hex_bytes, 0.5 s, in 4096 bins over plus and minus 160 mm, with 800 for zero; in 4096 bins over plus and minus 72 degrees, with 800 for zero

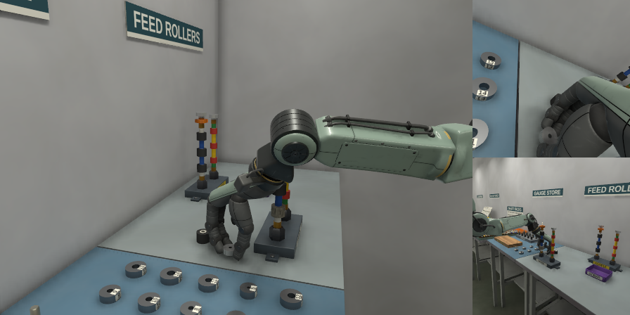R -7 320 591, 0 100 0, -68 0 73, 20, tips 20 34 148, 31 73 149, 8 73 149, -13 52 67. Base. Camera 338, 0 23 97, 100 -2 0

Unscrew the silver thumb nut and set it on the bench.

800800800800800800C957FE76F82680984B812802855818800800800800800800
